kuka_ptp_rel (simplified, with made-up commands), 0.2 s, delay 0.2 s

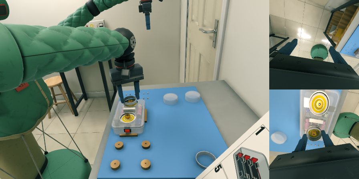R joints 121 45 -114 118 -72 79 137, 663 -163 80, 0 0 -100, -94 -33 0, 49. L joints 127 52 -109 97 113 -98 43, 762 339 258, 0 0 -100, 0 -100 0, 110. Torso joints 451. Base. Camera 738 -693 402, -9 87 -48, 99 4 -11

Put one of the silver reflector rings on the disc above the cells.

R: PTP_REL {A1 -0.15, A2 -0.09, A3 -0.04, A4 -0.01, A5 -0.14, A6 -0.13, A7 0.08}
R: GRIP(38.9)
